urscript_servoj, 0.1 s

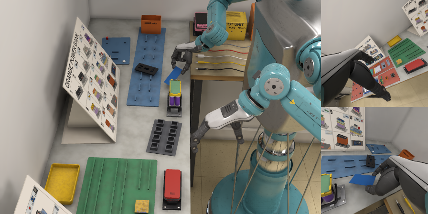R joints 29 59 -67 141 2 -102 134, 353 -264 897, 30 19 -94, 55 -83 1, 20, tips 15 23 124, 16 72 126, 6 44 63. L joints 11 83 27 124 82 -89 31, 393 409 1180, 0 0 -100, -100 0 0, 96, tips 15 12 123, 21 -106 124, 4 -106 125. Torso joints 350. Base. Camera 664 1145 1997, -12 -73 -67, -99 16 1
servoj([0.5008, 1.0301, -1.1665, 2.4690, 0.0267, -1.7756, 2.3332]) # right
rq_move(202) # right
set_thumb([0.015, 0.023, 0.124]) # right
set_index([0.016, 0.072, 0.126]) # right
set_middle([0.006, 0.044, 0.063]) # right
servoj([0.1879, 1.4447, 0.4706, 2.1667, 1.4323, -1.5591, 0.5345]) # left
rq_move(0) # left
set_thumb([0.015, 0.012, 0.123]) # left
set_index([0.021, -0.106, 0.124]) # left
set_middle([0.004, -0.106, 0.125]) # left
set_torso([0.350])
set_base([0.000, 0.000, 0.0000])

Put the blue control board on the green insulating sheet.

servoj([0.5993, 1.0765, -1.1842, 2.4690, 0.1749, -1.7711, 2.1856]) # right
rq_move(243) # right
set_thumb([0.015, 0.031, 0.123]) # right
set_index([0.016, 0.064, 0.124]) # right
set_middle([0.006, 0.045, 0.063]) # right
servoj([0.1858, 1.4415, 0.4697, 2.1676, 1.4289, -1.5589, 0.5339]) # left
set_torso([0.351])
set_base([0.000, 0.000, -0.0001])
